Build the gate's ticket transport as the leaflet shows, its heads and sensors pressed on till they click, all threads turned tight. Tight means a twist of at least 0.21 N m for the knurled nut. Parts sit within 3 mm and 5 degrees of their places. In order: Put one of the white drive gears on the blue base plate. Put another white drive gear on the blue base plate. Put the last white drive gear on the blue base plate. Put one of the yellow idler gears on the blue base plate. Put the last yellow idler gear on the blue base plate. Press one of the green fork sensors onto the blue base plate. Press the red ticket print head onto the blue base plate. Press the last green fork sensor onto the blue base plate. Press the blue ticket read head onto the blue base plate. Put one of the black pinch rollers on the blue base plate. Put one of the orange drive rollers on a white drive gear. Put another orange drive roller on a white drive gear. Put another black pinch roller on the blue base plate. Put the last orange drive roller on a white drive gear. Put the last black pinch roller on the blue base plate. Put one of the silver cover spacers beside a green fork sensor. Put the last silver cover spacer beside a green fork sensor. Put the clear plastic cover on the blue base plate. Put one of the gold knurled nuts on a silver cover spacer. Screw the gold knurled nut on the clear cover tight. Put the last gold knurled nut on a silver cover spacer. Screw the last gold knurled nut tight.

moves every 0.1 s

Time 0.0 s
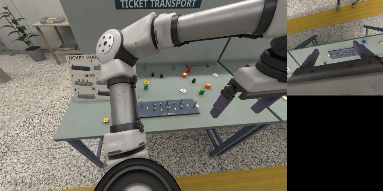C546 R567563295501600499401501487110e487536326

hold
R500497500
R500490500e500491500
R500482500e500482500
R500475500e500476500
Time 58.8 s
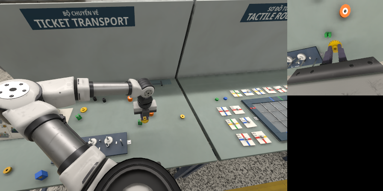C546 R504638337501600500599499513017e430553295

R438500476
R438500475e472501432
R438500475e478501430
R438501476500501500500
R438502476
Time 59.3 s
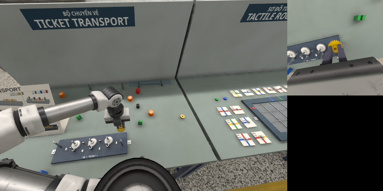C546 R472638325501600501599499512017e417553260

R439503477
R443508478
R449515481
R462521486
R476525491
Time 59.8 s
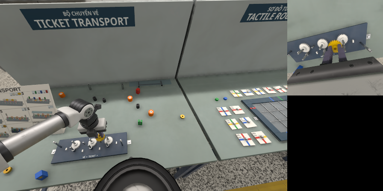C546 R447645315500600500599499512017e417555234

R489521496
R496515499
R500507501
hold
hold
hold
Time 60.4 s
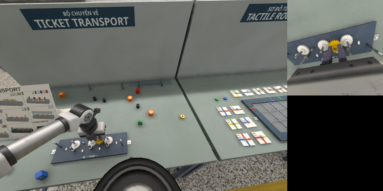C546 R445651314500600500599500512017e416559234

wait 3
R500501500
R499502500
R499503500
R499504500
R500505500
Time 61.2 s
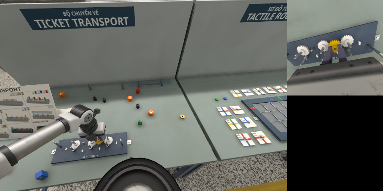C546 R445652314500600500599500512017e416559234

R500506500
R500506500
R500505500
R500505500
R500505500
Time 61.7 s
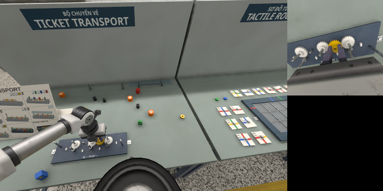C546 R445655314500600500599500512017e415561235

R500506500
R500506500
R500505500
R500505500
R500504500
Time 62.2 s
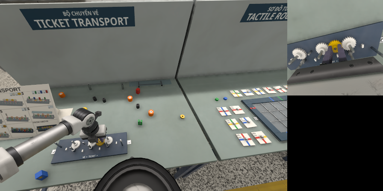C546 R445657314500600500599500512017e415563235

hold
hold
R500501500500500500510
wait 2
R500500500
hold
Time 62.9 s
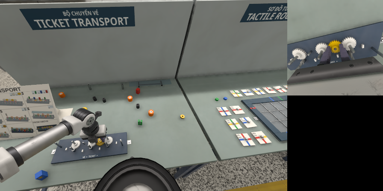C546 R445658314500600500599500512027e415563235

hold
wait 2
R500494500
R499486501500502500500
R495474506500506500500
R489467513499511500500
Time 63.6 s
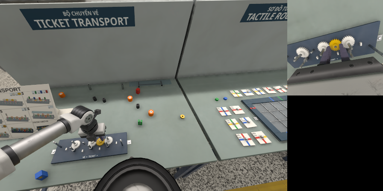C546 R444652315500600500600500509027e416559235

R478467527499516500500
R468474539499521500506
R461484548499523500500
R459492551498523500500
R458498551498523500500
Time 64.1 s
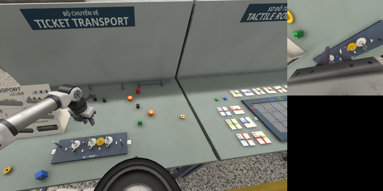C546 R428640335500600498597500474033e415558248

R458500551499524501500
R457502551500524502500
R457504552500524502500
R460510548499523502500
R465516542499523502500
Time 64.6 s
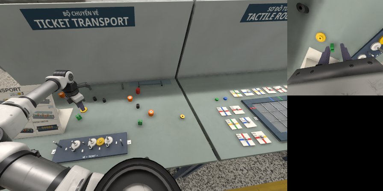C546 R407642360498600496578499437033e417566273

R474522530500520502500
R483525519500516502500
R492522509500509501500
R497516503500504501500
hold
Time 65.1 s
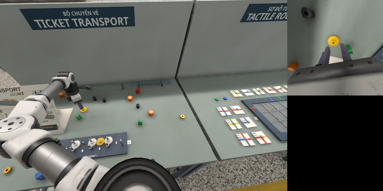C546 R400652369495600495561499421033e420575284

R500503500
hold
hold
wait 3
R500504501
R500508502
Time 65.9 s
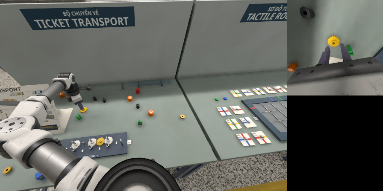C546 R400653369495600496561500421033e420575284

R500514503
R500516503
R500514502
R500509501
hold
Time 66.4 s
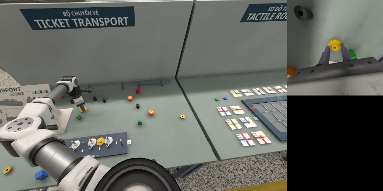C546 R400660370495600495561500421033e421579286

R499502500
R499500500500500500467
R500500500
hold
R500500500
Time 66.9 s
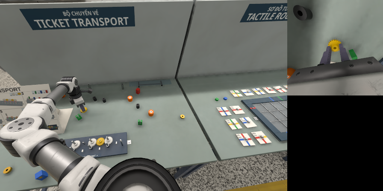C546 R400660370495600495561500421019e421579286

hold
hold
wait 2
R500495500500499500500
R501487499500497500500
R502475495500491500500
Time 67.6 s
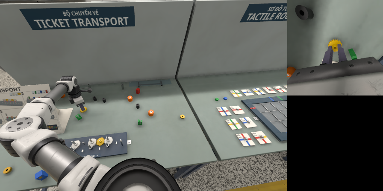C546 R400658370495600495563500422017e421578286

R505467488500486500500
R510463475500482500500
R515467462500479500500
R519477451500477499500
R522487445499477499500
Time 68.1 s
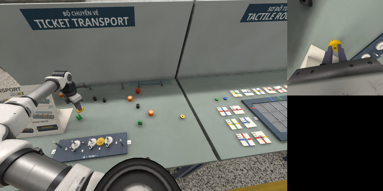C546 R405642356496600495584501446017e416565270

R523495442499477499500
R524499441499477499500e496489445
R524502441499477499500e499491445
R523504442499477499500e503490449
R521507448499478499500
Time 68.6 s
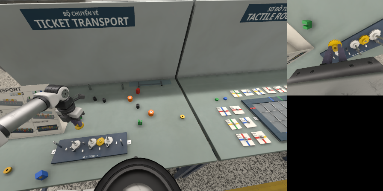C546 R417641327498600493599501483017e415558242

R519511454500478499500
R515516466500481499500
R510519477500486500500
R505517489499492500500
R501512496
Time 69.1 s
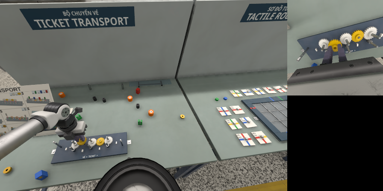C546 R423648311501600493599500512017e417558229

R500506500
R500502500
hold
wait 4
R500501500
R499502500
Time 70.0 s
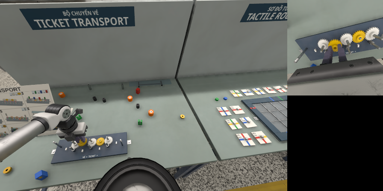C546 R423650311501600493599500512017e417559230

R499503500
R500504500
R500505500
R500505500
R500506500
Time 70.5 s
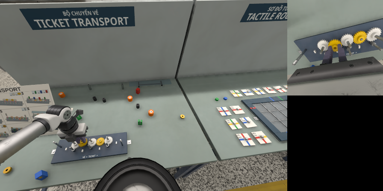C546 R423652311501600493599500512017e416560230

R500506500
R500505500
R500505500
R500505500
R500506500
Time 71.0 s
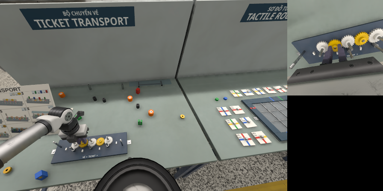C546 R423655311501600493599500512017e416561231

R500505500
R500505500
R500504500
hold
hold
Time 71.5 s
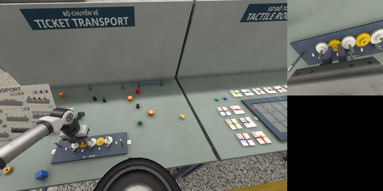C546 R423657311501600493599500512017e415563231

R500501500501500500510
R500500500
hold
hold
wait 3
R500494500499501500500
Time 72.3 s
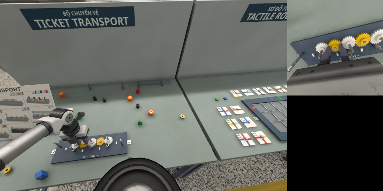C546 R423657311501600494599500512027e416562230

R499487502498505500500
R495477509496512500500
R489472518494517500500
R480474533493521500500
R473481545492523501504
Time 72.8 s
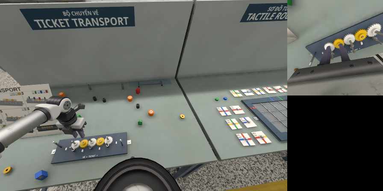C546 R418646318499599486600500490027e415557240

R470489553492524502500
R469495555492524502500
R471500551493524503500
R473503545493524504500
R477504536494522505500
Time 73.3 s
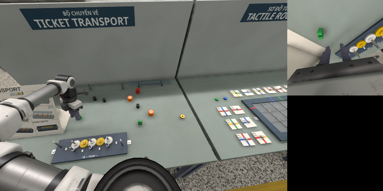C546 R404643344487596475587499450031e417561270

R482506528496518504500
R489508517498511503500
R494508508499505502500
R498505502
hold
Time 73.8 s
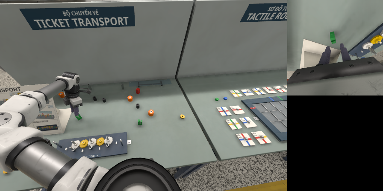C546 R399646352478594474576500436031e420564280

hold
hold
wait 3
R500506502500502500500
R500512503500504500500
R500520503
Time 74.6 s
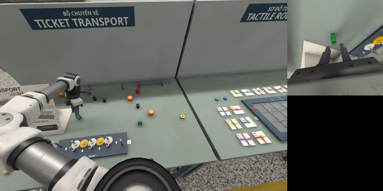C546 R399649353477594475575500434031e420566281

R500523501
R500520501
R500514501
hold
hold
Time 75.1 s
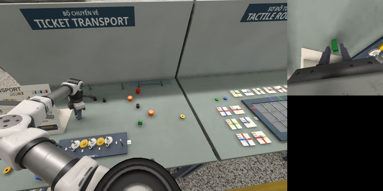C546 R399657353477594475574500433031e420570282

R500500500
R500500500500500500468
hold
hold
hold
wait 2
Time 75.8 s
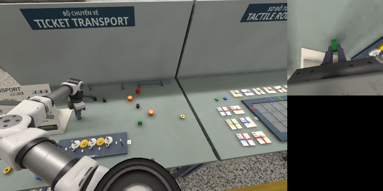C546 R399657353477594475574500433015e420570282

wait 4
R500494500
R501485499500498500500
R505471498500494500500
R512461496500490500500
R525460492500487500500
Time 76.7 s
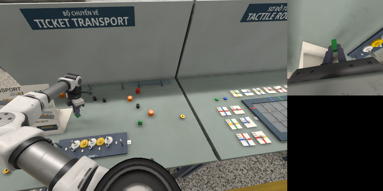C546 R401647353479594473579500439015e420564281

R538467487499485500500
R551481482499484500500
R560492479499483499500
R563499473499483499500e497494487
R562500470500483499500
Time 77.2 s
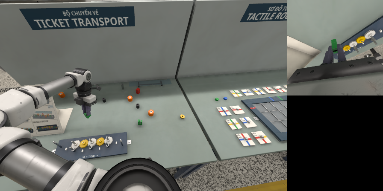C546 R427637343487594468593500463015e420556275

R560501465500483500500
R558501462499483499500
R554501457499483499500
R551503455499483499500
R546509457500483500500
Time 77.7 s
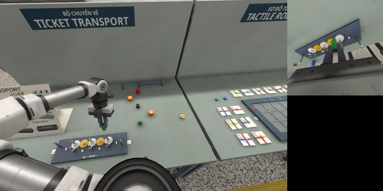C546 R455638324497594466600500491015e419552266

R539517462500484500500
R526525474500487499500
R516528486500490499500
R507524494500494499500
R503516498500497500500
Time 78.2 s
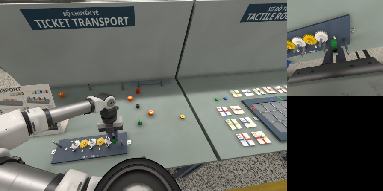C546 R467649312504594466599500512015e417556263

R500508500
hold
R500500500
hold
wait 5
R501502501
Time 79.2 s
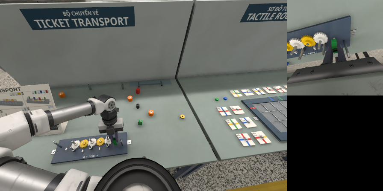C546 R467651312504594466599500513015e417557264

R501503502
R501505501
R500505500
R500505500
R500506500
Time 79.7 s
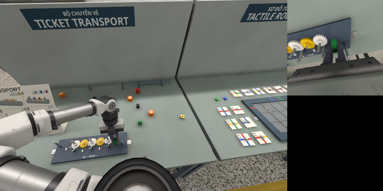C546 R468653312504594467599500513015e417558265

R500506500
R500506500
R500508500
R500510500
R500512499
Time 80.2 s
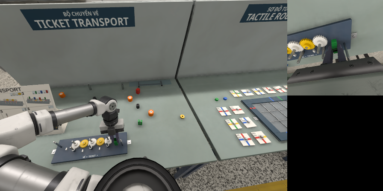C545 R467654313504594466599500513015e416559266

R500512499
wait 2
R500509499
R500506499
R500502499
R500499499
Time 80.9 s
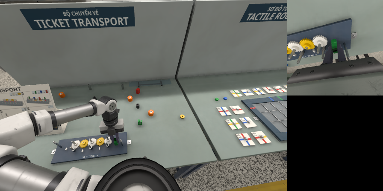C546 R467654312504594466599500513015e417559265

R500498499
hold
hold
R500499499499500499510
R500500499499500499509
hold
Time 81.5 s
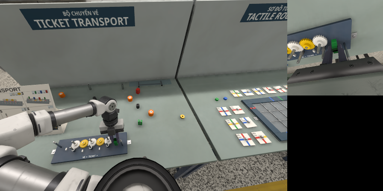C546 R468654312504594466599500513024e416559265

R500500500500500500500
hold
hold
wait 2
R500494500
R500487501e500496496
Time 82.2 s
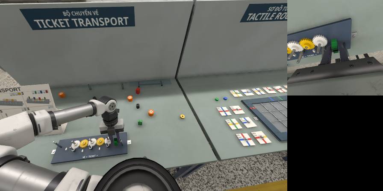C546 R468653312504594466599500513024e417558265

R502480508500499500500
R505478518501497500500
R510481536503493501500
R514487551504490501518
R517493561505487501500
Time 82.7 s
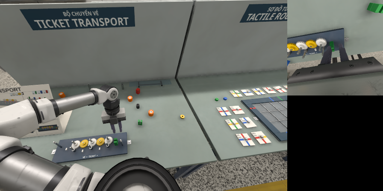C546 R471644325506595470598500521024e419556272

R518497565506486501500
R518500566507485502500
R517500567507484503500
R517500567507484503500
R517500567506484503500
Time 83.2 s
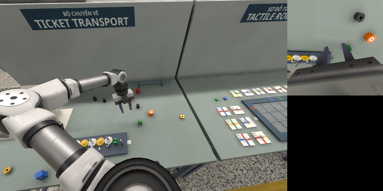C546 R481643359509598482589500546042e428559295

R517501567506485504500
R517500567506485504500
R517500567506484504500
R516500566506484505500
R515502562506485505500
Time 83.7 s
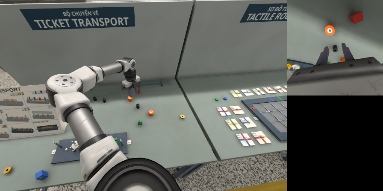C546 R490643392506600493573500569042e446563316

R513502556506486505500
R510504546504488504500
R507506535503491504500
R504508521502494502500
R502509510
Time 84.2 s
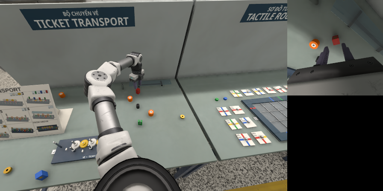C546 R495645413501600499558500581042e464569329

hold
R499502501501500501500
hold
hold
hold
hold
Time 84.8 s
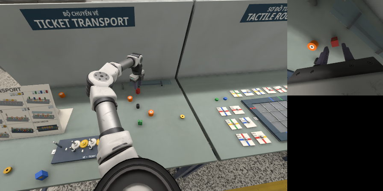C546 R495647414500600500558500582042e465569329

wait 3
R500503500
R500508501500501500500
R499515502
R499519502
R500520501
